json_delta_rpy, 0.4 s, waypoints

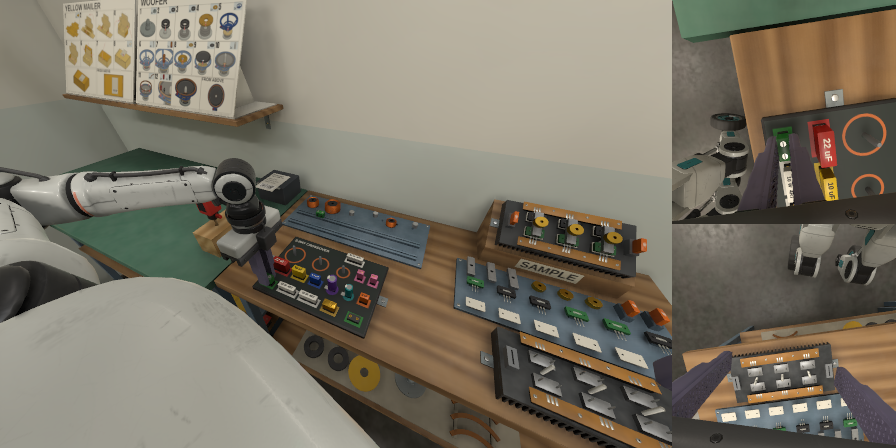R 391 -203 235, 0 0 -100, 0 100 0, 128. L 275 399 29, 1 0 -100, 96 28 1, 14. Base. Head 41 40. Camera 133 54 472, 58 50 -64, 66 -75 0

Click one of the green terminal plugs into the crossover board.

{"right": {"position": {"x": 1.1, "y": 1.1, "z": -0.4}, "rotation": {"roll": -0.1, "pitch": 0.1, "yaw": 0.0}}, "left": {"position": {"x": -0.4, "y": 0.4, "z": -16.6}, "rotation": {"roll": -0.2, "pitch": 0.3, "yaw": 0.1}, "grip": 0.00}}
